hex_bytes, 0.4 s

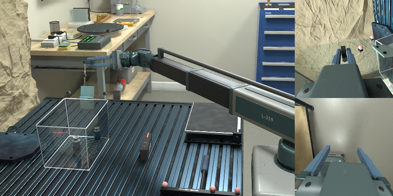R 890 727 1714, 0 100 0, 98 0 -21, 80. L -265 501 1811, -100 5 2, 4 94 -34, 16. Camera 821, -1 35 94, 100 4 0

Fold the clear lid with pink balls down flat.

8007FF8008008008000006FA7E682D87880A63ED56
